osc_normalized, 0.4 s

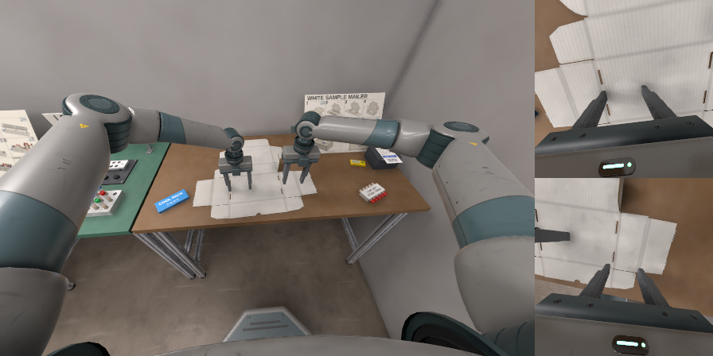R 621 -149 87, 1 8 -100, 6 -99 -8, 64. L 659 83 15, 0 0 -100, 6 -100 0, 81. Base. Head -4 47. Camera 131 -6 645, 67 -5 -74, -7 -100 0

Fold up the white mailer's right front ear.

[-0.161, -0.050, -0.270, 0.000, 0.000, 0.000, 0.00, -0.001, -0.002, 0.001, 0.000, 0.000, 0.000, -0.26, 0.000, 0.000, 0.000, 0.000, 0.000]
